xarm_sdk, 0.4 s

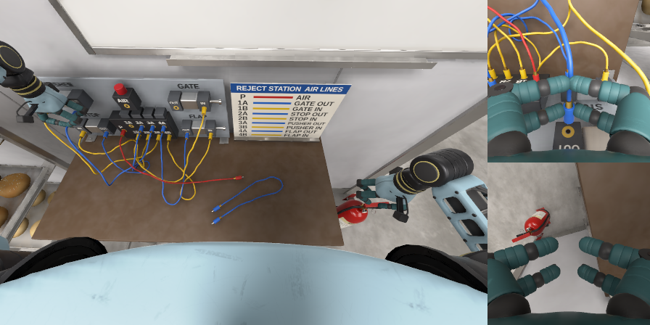R 288 -385 131, 0 0 -100, 29 96 0, 20, tips 19 -18 109, 19 18 109, -19 18 109, -19 -18 109. L 498 565 209, 1 0 -100, 2 100 0, 0, tips 19 6 107, 19 -6 106, -19 -11 107, -19 12 107. Base. Head 1 62. Camera 117 2 677, 47 1 -88, 2 -100 0
right.set_servo_cartesian([288.0, -385.3, 131.3, 179.9, 0.0, 163.1])
right.set_gripper_position(149)
right.move_thumb(18.6, -17.9, 109.1)
right.move_index(18.6, 17.9, 108.9)
right.move_middle(-18.6, 17.9, 108.9)
right.move_ring(-18.6, -17.8, 109.0)
left.set_servo_cartesian([498.3, 564.7, 209.0, 179.9, 0.3, 179.1])
left.set_gripper_position(0)
left.move_thumb(18.6, 6.4, 106.9)
left.move_index(18.6, -5.5, 106.5)
left.move_middle(-18.6, -11.1, 106.7)
left.move_ring(-18.6, 11.9, 107.1)
base.move(0.0, 0.0, 0.0)
head.move(1.3, 61.8)

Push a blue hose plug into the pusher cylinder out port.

right.set_servo_cartesian([288.0, -385.4, 131.2, 179.9, 0.0, 163.1])
right.set_gripper_position(155)
right.move_thumb(18.6, -18.4, 108.6)
right.move_index(18.6, 18.2, 109.1)
right.move_middle(-18.6, 18.2, 109.1)
right.move_ring(-18.6, -18.3, 109.1)
left.set_servo_cartesian([510.3, 562.2, 210.2, 179.9, 1.3, 180.1])
left.move_thumb(18.5, -3.3, 98.9)
left.move_index(18.6, 9.2, 92.8)
left.move_middle(-18.6, 4.6, 93.7)
left.move_ring(-18.6, -5.1, 93.5)
